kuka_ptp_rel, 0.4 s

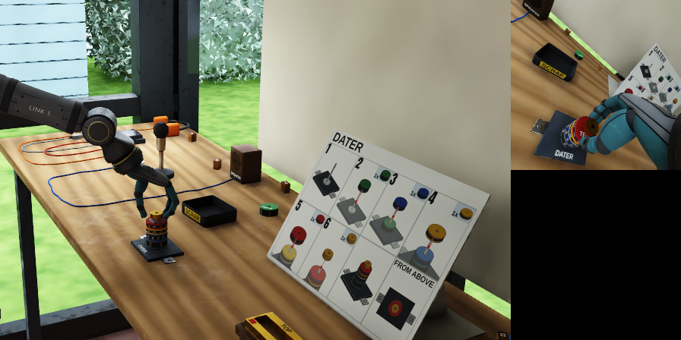R joints 43 6 6 104 1 33 -2, 442 -270 885, -1 0 -100, 82 -58 -1, 32, tips 12 17 105, 20 61 105, 5 62 105. Torso joints 370. Base. Camera -382 -1380 1459, 67 67 -33, 71 -70 4

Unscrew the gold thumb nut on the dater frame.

PTP_REL {A1 -13.84, A2 7.37, A3 -4.04, A4 -9.06, A5 -27.97, A6 23.46, A7 61.09}
GRIP(30.8)
SET_thumb({thumb_x 0.9, thumb_y 1.2, thumb_z 0.0})
SET_index({index_x 0.0, index_y -1.0, index_z 0.0})
SET_middle({middle_x 0.0, middle_y -1.5, middle_z 0.0})
